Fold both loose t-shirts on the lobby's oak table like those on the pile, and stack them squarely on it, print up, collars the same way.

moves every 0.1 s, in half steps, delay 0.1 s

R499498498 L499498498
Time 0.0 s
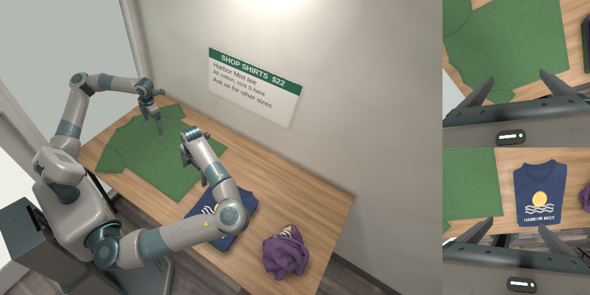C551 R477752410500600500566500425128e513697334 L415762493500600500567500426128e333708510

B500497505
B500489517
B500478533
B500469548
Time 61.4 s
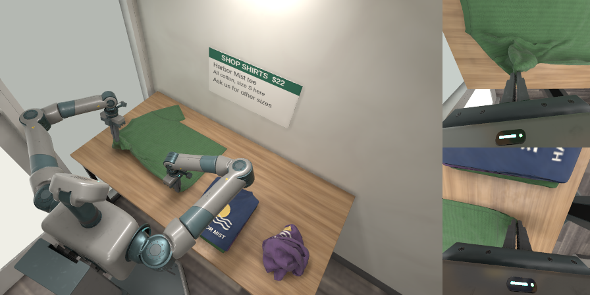C551 R451813424500600500444500417005e527722393 L357791492491598481591500457005e291722459

R500502496 L498506488502500499500
R500506494 L492516479504500499500
R499508492 L488524473506500498500
R498512490 L484534463507500497500
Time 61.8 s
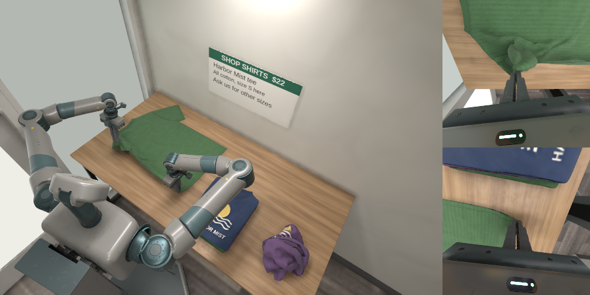C551 R451813423500600500444500417005e527723393 L356793490492598482591500458005e290723458

R498516488 L481540456507500495500
R497518486 L479546450509500495500
R497520486 L476552447509500495500
R497520486 L474556443511500494500
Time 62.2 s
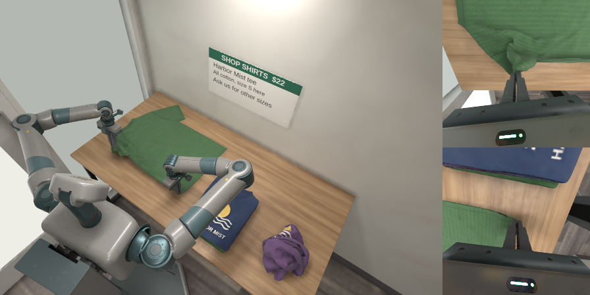C551 R451816422500600500444500417005e527724393 L353800484494599487591500458005e283726454

R499522485500502500500 L474558442511500494500
R499522485 L474556442511500496500
R498524484 L474556442511500496500
R499522485 L476554443511500496500
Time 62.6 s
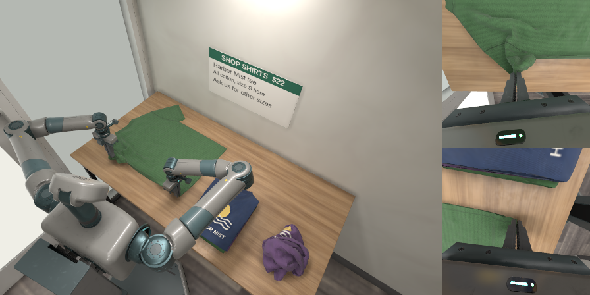C551 R450820420500600500443500418005e527727394 L349810475496600493591500458005e274730448

R497520486 L478550446509500495500
R498516488501500502500 L480544454507500495500
R498514488 L483536460507500495500
R501510491 L489528470
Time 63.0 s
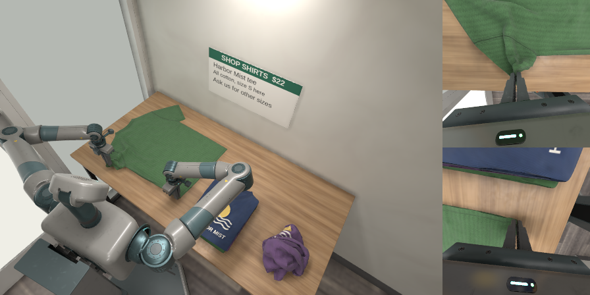C551 R450823418500600500443500418005e527730394 L345817468499600497591500458005e268734442

R502506493 L492518478
R500504496 L495510487502500499500
hold
hold
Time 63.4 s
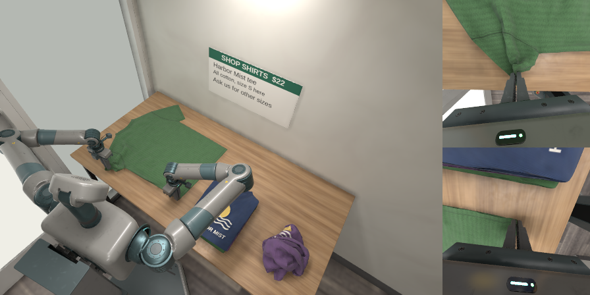C551 R450824418500600500443500418005e527731393 L344821464500600500591500458005e265736439

hold
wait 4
L496500500
L491502504
L482508509
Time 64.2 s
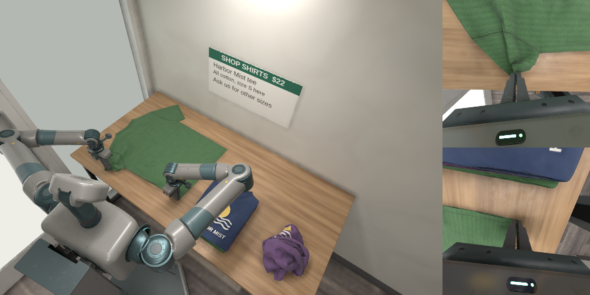C551 R450824418500600500443500418005e527732393 L343822464500600500591500458005e264736438

L475510514
L475512514
L478510510502500499525
L485508506
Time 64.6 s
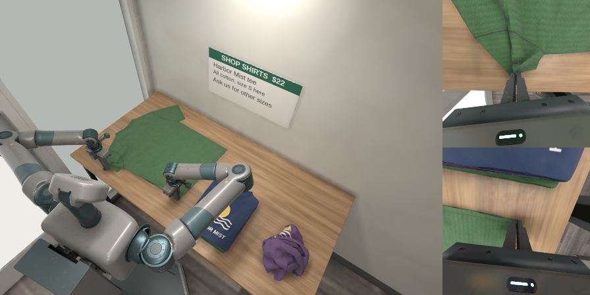C551 R450824418500600500443500418005e527732393 L339823466500600500591500458005e263736436

L492506501501500502540
L497502497501500502530
R501498497
hold
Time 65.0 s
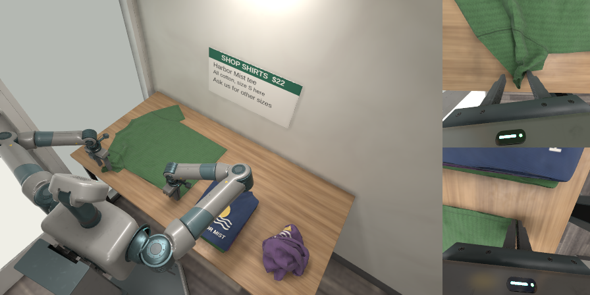C551 R450824418500600500443500418005e527732393 L338825467500600500591500458060e262736435

hold
L499488498500496500500
L499476498500492500500
L497460499500486500500e494486496
L497448497500482500500e492484495
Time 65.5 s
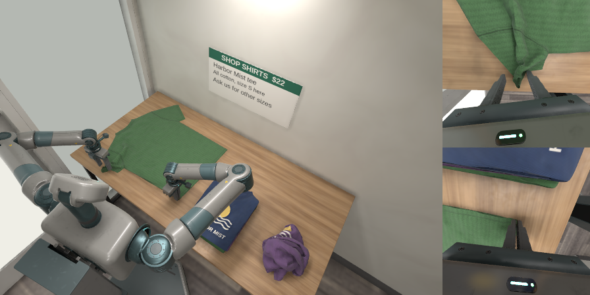C551 R450824418500600500443500418005e527731393 L338824467500600500591500459060e262736435

L496446500500476500500e493484492
L495452498500474500497e491490493
L494464500500472500500e495494493
L493476498500470500500e496496495
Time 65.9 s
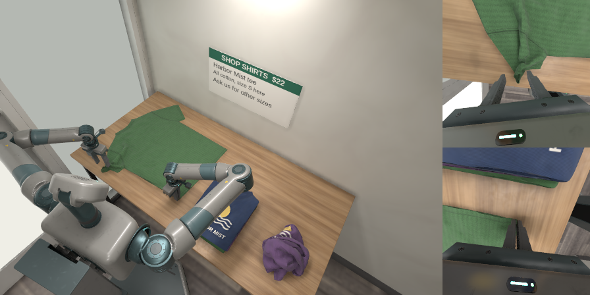C551 R450824418500600500443500418005e527731393 L337816467500600500595500470057e260734434

L493484498500468500500e497498497
L493488498500464500496e497498497
L492490497500460500500
L492490497500458500500
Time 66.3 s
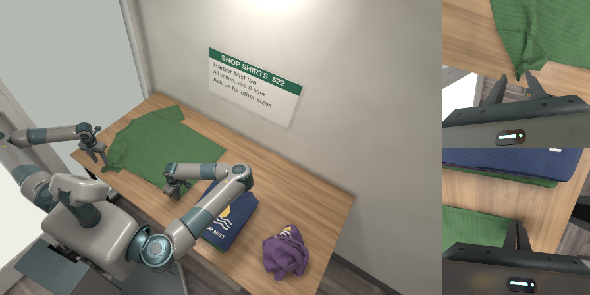C551 R450824418500600500443500418005e527731393 L336813467500600500599500485053e259733432

L492492495500456500500
L490492495500454500496
L490492495500452500500
L490492495500450500500
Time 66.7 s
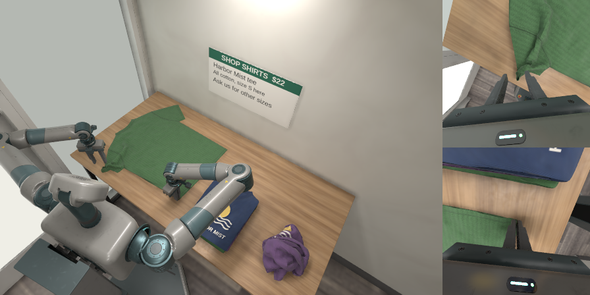C551 R450824418500600500443500418005e527731393 L334812467500600500600500508049e258733431

L492492495500450500500
L492494495500450500495
L492494495500452500500
L490494495500454500500
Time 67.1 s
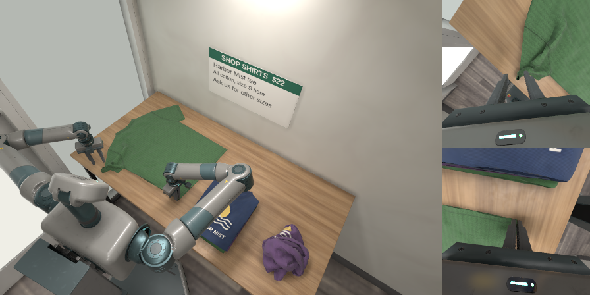C551 R450824418500600500443500418005e527731393 L333811467500600500592500538044e257734429

L492494495500456500500
L492494497501458502496
L494494496501462502500
L494496496500466500500
